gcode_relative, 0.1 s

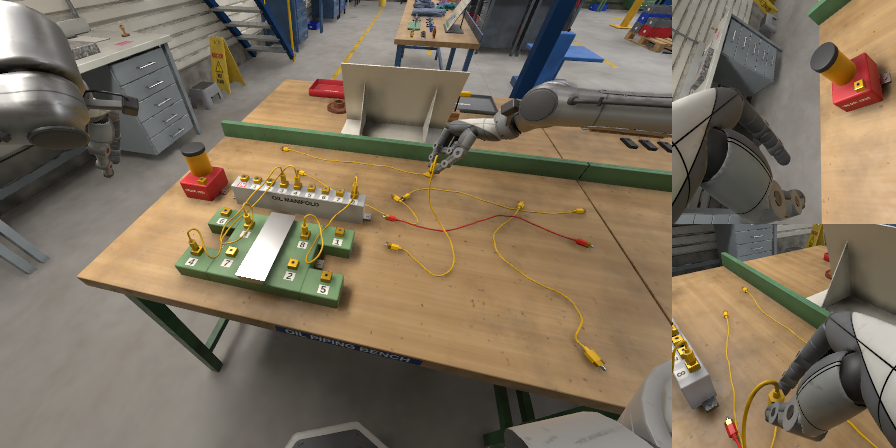R 642 -333 173, -10 50 -86, 98 20 0, 2, tips 16 37 134, 17 62 136, 7 49 67, -11 47 60. L 628 347 251, -6 30 -95, -98 -18 0, 16, tips 15 -28 134, 16 -73 136, 7 -47 80, -11 -43 71. Base. Head -9 46. Camera 137 -9 535, 68 -11 -72, -15 -99 0

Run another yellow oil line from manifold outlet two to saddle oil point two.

T1 G91 G1 X-0.6 Y-0.7 Z0.1 A0.0 B0.0 C0.0 S0.0
T2 G91 G1 X-0.7 Y-0.8 Z0.7
M100 (base) -6.5 -12.8 0.2
